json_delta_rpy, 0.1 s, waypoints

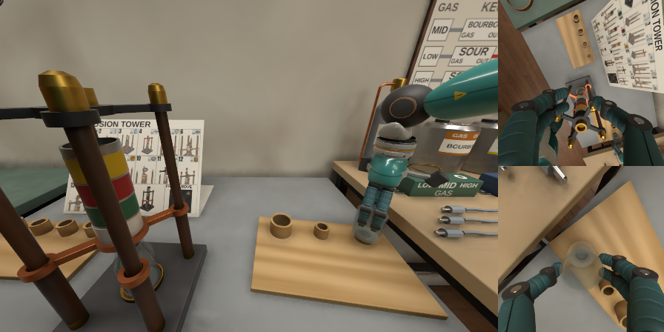R 514 -273 824, -1 -2 -100, -77 64 0, 50, tips 0 -34 145, 12 34 147, -12 33 146. L 451 348 1203, 0 2 -100, 91 -41 -1, 34, tips 0 26 146, 12 -25 147, -12 -25 146. Base. Head 1 23. Camera 201 2 1076, 92 2 -39, 2 -100 0

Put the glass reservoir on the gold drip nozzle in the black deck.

{"right": {"position": {"x": -0.3, "y": 0.7, "z": 1.0}, "rotation": {"roll": 0.4, "pitch": -0.3, "yaw": 0.7}, "grip": 0.28, "thumb": {"thumb_x": 0.0, "thumb_y": 11.2, "thumb_z": -2.5}, "index": {"index_x": 0.0, "index_y": -8.8, "index_z": -1.5}, "middle": {"middle_x": 0.0, "middle_y": -9.6, "middle_z": -1.8}}, "left": {"position": {"x": -1.1, "y": -0.3, "z": -0.9}, "rotation": {"roll": -0.4, "pitch": -0.2, "yaw": 0.1}, "grip": 0.26, "thumb": {"thumb_x": 0.0, "thumb_y": -0.2, "thumb_z": -0.1}, "index": {"index_x": 0.0, "index_y": -0.1, "index_z": -0.1}, "middle": {"middle_x": 0.0, "middle_y": -0.1, "middle_z": -0.1}}, "base": {"forward": 0.1, "left": 0.0, "turn_left": 0.0}}
